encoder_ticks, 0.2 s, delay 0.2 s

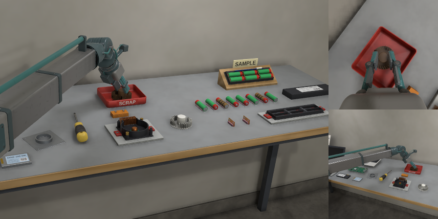R joints -51 91 222 222 -10 -55 -163, 733 781 846, 48 36 -80, 60 -80 0, 26. Torso joints 527. Camera 193 -714 1501, 39 82 -42, 91 -40 7
1472,3079,222,222,1934,1425,188,26,527

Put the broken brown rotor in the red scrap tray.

1472,3077,222,222,1933,1427,188,0,527
